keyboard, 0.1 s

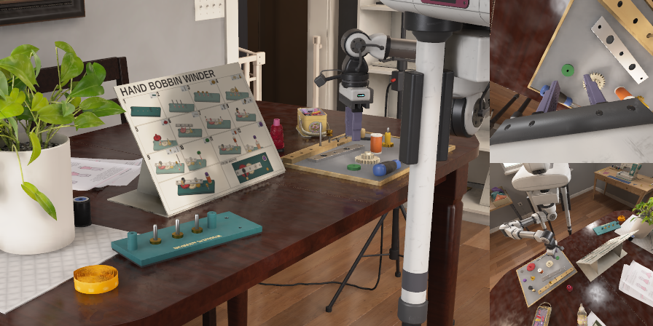R 264 487 1974, -1 100 0, -16 0 99, 47. Base. Camera 583, 0 27 96, 100 1 0

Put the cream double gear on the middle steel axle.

> d12 f5 w15 e1
